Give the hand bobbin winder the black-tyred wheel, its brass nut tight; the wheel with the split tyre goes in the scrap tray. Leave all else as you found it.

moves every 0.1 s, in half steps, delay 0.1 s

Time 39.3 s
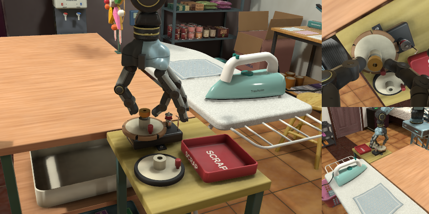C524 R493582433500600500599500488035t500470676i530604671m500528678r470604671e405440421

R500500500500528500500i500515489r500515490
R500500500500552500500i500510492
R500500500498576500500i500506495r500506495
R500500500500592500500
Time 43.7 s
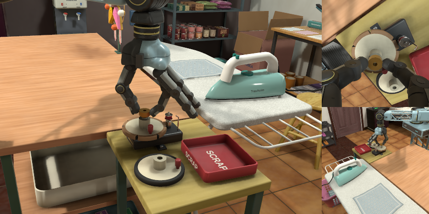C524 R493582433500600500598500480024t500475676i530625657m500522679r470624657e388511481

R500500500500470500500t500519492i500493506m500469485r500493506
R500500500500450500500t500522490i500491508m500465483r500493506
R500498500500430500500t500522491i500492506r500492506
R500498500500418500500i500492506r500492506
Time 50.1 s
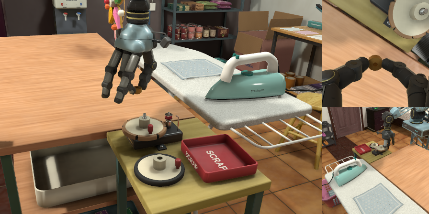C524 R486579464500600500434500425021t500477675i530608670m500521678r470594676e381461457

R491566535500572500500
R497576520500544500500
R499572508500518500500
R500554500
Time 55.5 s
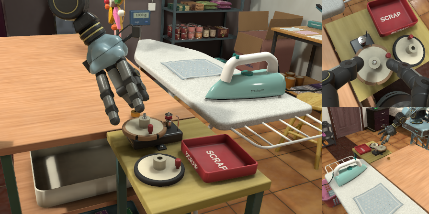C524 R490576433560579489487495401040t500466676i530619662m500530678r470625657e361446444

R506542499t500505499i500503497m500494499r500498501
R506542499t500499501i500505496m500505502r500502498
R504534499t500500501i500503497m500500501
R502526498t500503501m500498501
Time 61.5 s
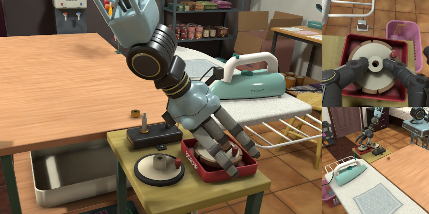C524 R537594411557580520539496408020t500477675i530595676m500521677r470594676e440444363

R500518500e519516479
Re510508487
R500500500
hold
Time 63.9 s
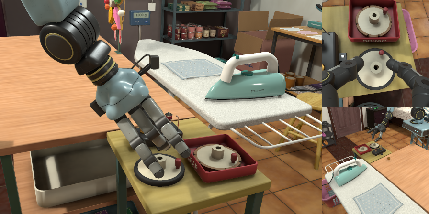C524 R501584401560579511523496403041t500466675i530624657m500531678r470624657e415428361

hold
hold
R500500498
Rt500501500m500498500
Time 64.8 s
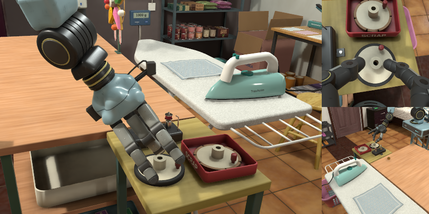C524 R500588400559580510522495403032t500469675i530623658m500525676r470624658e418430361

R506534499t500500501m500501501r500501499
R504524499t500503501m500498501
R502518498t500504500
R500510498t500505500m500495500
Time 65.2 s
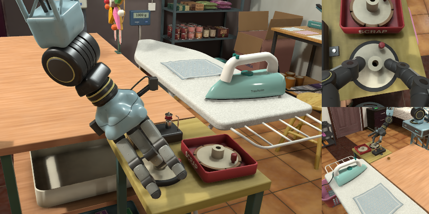C524 R501596400559580510522495403033t500470676i530625657m500526678r470623659e427435359

Rt500505500m500495500
R500500500t500505500m500495500
Rt500504499m500494498
Rt500513495i500497503m500480492r500498501
Rt500521491i500493506m500467484r500495504
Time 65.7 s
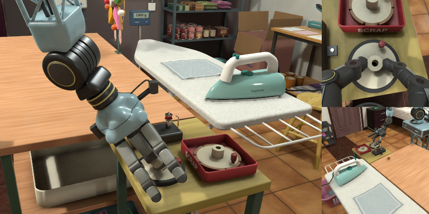C524 R502597400560580510522495403024t500475676i530625657m500522679r470623659e429436359

Rt500524489i500491507m500463481r500492507
Rt500525489i500492506m500463481r500493505
R500496500i500492506r500495504
R500486500t500524490i500492505r500495503
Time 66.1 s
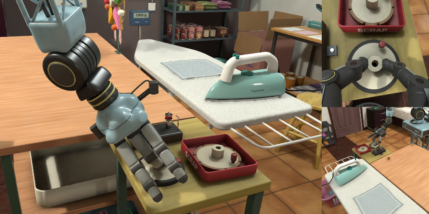C524 R502597400560580510522495403020t500476675i530616664m500520677r470613666e429436359

R500474500i500492505r500494504
R498454500i500492505
R498436502i500492505r500495503
R494424513500502500500i500492505
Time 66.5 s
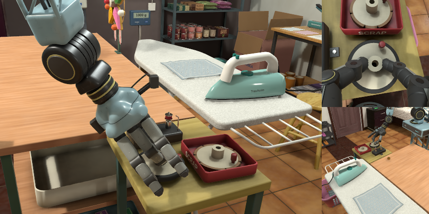C524 R502591400560580510522495403020t500476675i530605671m500520677r470606671e419430361

R492420527500504500500
R487436545500506500500i500496502r500497501e426472537
R482456556500508500500
R478474563500510500500i500499500r500497501
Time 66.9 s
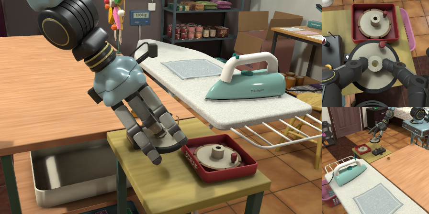C524 R499577406560580508519496402020t500476675i530598675m500520677r470602673e404424368

R478484580500512500500i500499500r500495502
R473494589500514500500
R473500587500512500500i500497501r500495502
R475500575500510500500
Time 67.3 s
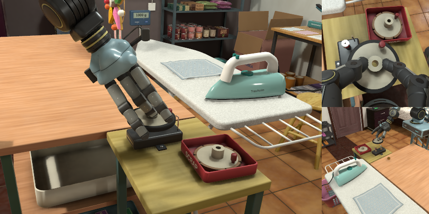C524 R495574420560580503511496401020t500476675i530597675m500520677r470598675e403424375

R482500552500508500500
R489502533500506500500
R496502516
R499500506
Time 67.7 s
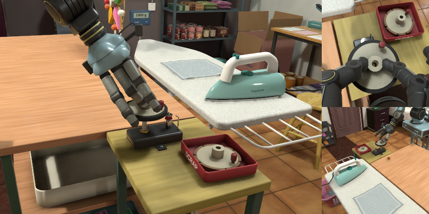C524 R491575432560580499505495400020t500476675i530595676m500520677r470595676e405426381

R500498500
hold
hold
R500502498
R502506498
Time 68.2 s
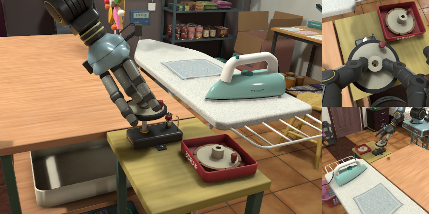C524 R491575433560580499505495400020t500476675i530595676m500520677r470595676e406426382

R502510500
R500510500
R498510500
R498512500
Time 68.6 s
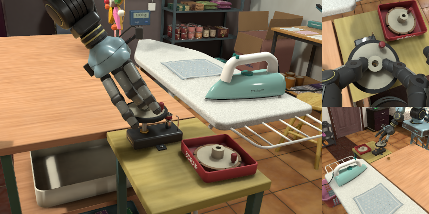C524 R492577433560580499505495400020t500476675i530595676m500520677r470595676e408427382

R500512500e516506498
R500510500
R500508498
R498510500
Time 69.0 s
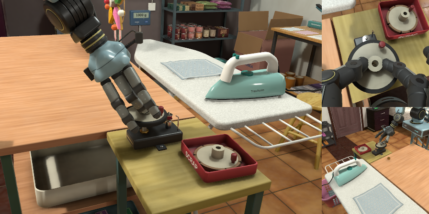C524 R492579433560580499505495400020t500476675i530595676m500520677r470595676e410428382

R500498500
hold
hold
hold
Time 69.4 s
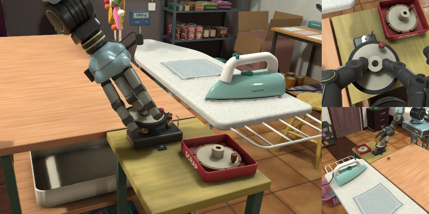C524 R492579432560580499505495400020t500476675i530595676m500520677r470595676e410428383

R500500500
hold
hold
R500496500
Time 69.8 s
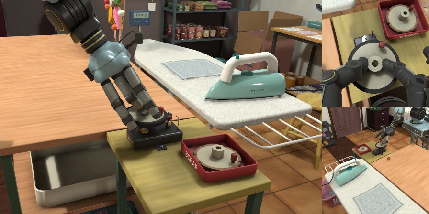C524 R492579433560580499505495400020t500476675i530595676m500520677r470595676e410428383

R500492500
R500492500
hold
hold
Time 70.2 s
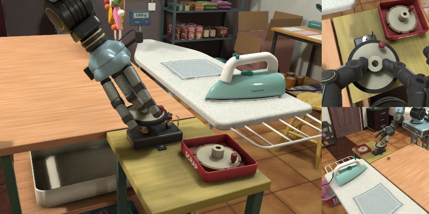C524 R492578433560580499505495400020t500476675i530595676m500520677r470595676e409428382

hold
R498500500
R498506502
R500510502
R500512502
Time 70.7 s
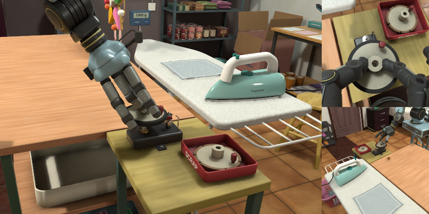C524 R492579433560580499505495400020t500476675i530595676m500520677r470595676e410428383

R498498500
hold
hold
hold
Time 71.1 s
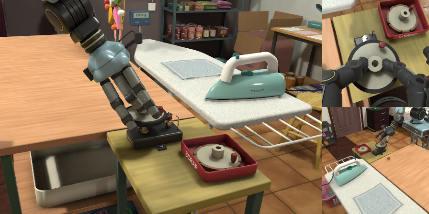C524 R491579433560580499505495400020t500476675i530595676m500520677r470595676e410428383

hold
hold
R500496500
R500492500
R500492500
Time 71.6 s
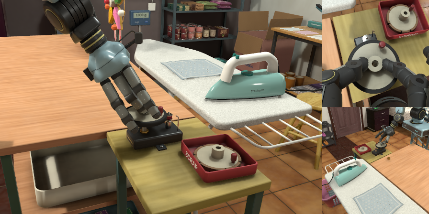C524 R492579433560580499505495400020t500476675i530595676m500520677r470595676e410428383

hold
hold
hold
R502502498
R503506496
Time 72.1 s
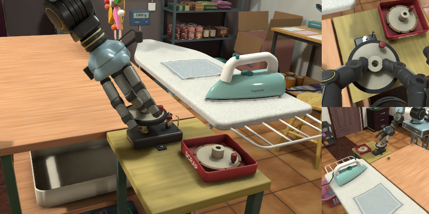C524 R492578433560580499505495400020t500476675i530595676m500520677r470595676e410428383

R503510496
R500510498
R500498500
hold
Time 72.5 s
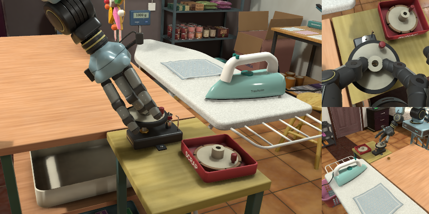C524 R492580433561579499505495400020t500476675i530595676m500520677r470595676e411428383

hold
hold
hold
hold
R498496498
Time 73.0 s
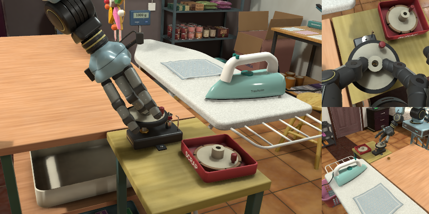C524 R492579433560580499505495400020t500476675i530595676m500520677r470595676e410428383

R498492498
R500492500
hold
R500498500
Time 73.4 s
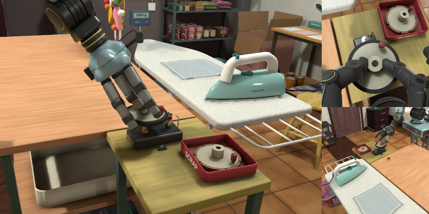C524 R492578432560580499505495400020t500476675i530595676m500520677r470595676e409428382

hold
hold
hold
R498500500
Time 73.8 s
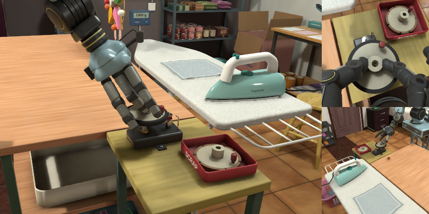C524 R492578432560580499505495400020t500476675i530595676m500520677r470595676e409428382

R496504499
R494508499
R496510499
R498510500
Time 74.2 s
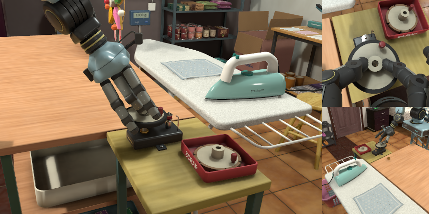C524 R491580432560580499505495400020t500476675i530595676m500520677r470595676e410428383

R500510500
R500510500
R498510500
R498510500
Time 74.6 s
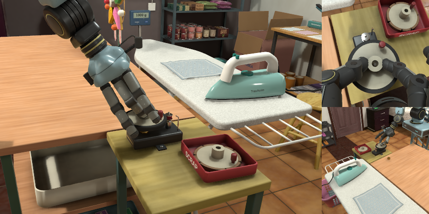C524 R491582432560580499505495400020t500476675i530595676m500520677r470595676e412429383

R500510500
R500510500
R498510500
R498510500
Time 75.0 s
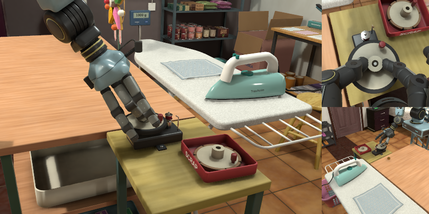C524 R491585432560580499505495400020t500476675i530595676m500520677r470595676e415431384

R500510500
R500512500
R498510500
R498510500
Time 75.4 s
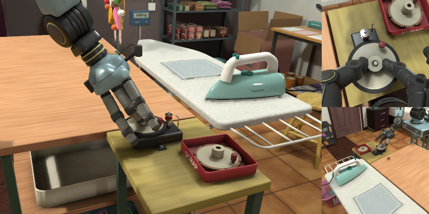C524 R491587432560580499505495400020t500476675i530595676m500520677r470595676e417432385

R498510500
R498510500
R500498500
R500498500
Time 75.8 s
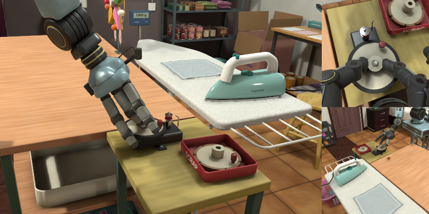C524 R491589432561579499505495400020t500476675i530595676m500520677r470595676e419433386

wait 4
Rt500522491m500466484
Rt500510496m500484494
Rt500499500m500499500
Rm500501500
hold
R500498500t500500499
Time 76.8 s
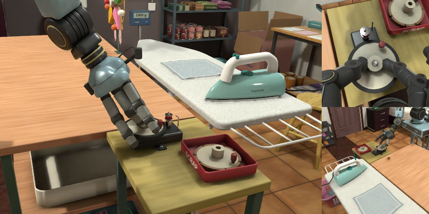C524 R491588432560580499505495400025t500474675i530595676m500522678r470595676e418432386

R500486500t500499500m500501500
R500474500500502500500t500494500i500505497m500506500r500505497
R499466508501512504500t500490500i500516491m500510499r500517491e479488491
R499466518501524508500t500493501i500520488m500508500r500520488e493494491
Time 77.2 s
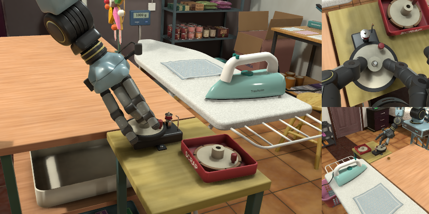C524 R491585432560580499504495400031t500471675i530597675m500526678r470597675e416431385

R500476530502536512500i500519488m500504500r500517490e521508493
R497490536504548515500i500512492r500513491e544524501
R496498540506554517500i500509494r500510493e553532512
R496500542507558519500i500507495r500506495
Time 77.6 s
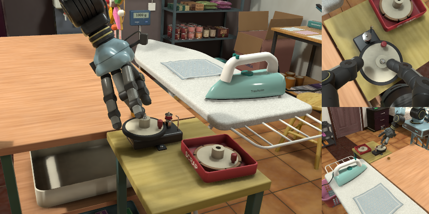C524 R490581438551585485476497403042t500466676i530619662m500531678r470620661e419432384

R495498546509560520500r500503497
R497500544511560518500i500502498r500502498
R497500544514562516500r500503497
R495500544516564517500i500502498r500504496
